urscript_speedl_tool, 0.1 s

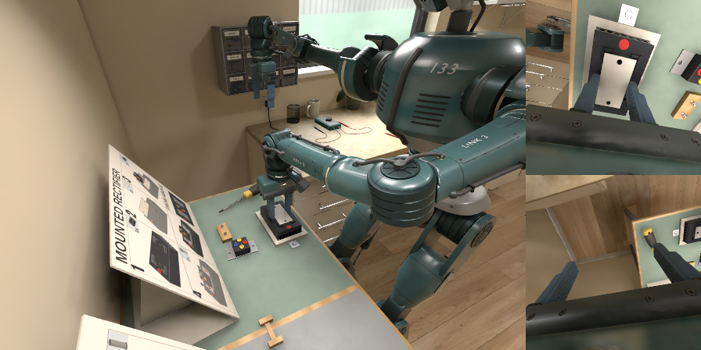R -10 249 866, 0 100 0, 39 0 -92, 110. L 25 476 556, 0 100 0, -92 0 -40, 39. Base. Camera 528, -3 54 84, 100 5 0

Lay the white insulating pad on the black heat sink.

speedl(in_tool([0.000, 0.000, 0.000, 0.00, 0.00, 0.00]), a=5) # right
rq_move(0) # right
speedl(in_tool([0.000, 0.000, 0.000, 0.00, 0.00, 0.00]), a=5) # left
rq_move(140) # left
set_base([0.000, 0.000, 0.00])
